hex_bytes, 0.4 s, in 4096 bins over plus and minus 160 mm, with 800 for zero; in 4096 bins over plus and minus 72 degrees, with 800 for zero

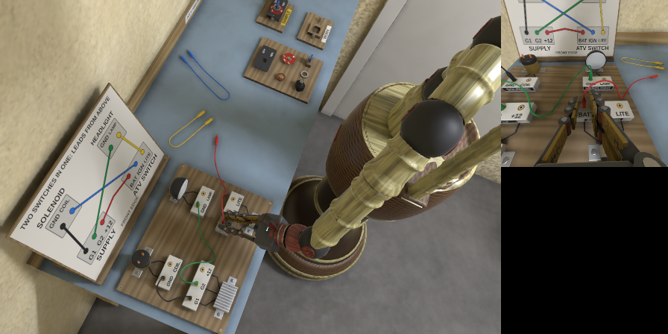R 109 1160 319, -75 58 32, 36 -4 93, 21. Base. Camera 2127, 14 91 39, 99 -15 0

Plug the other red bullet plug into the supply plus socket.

88D80B4208047D27FFD72800800800
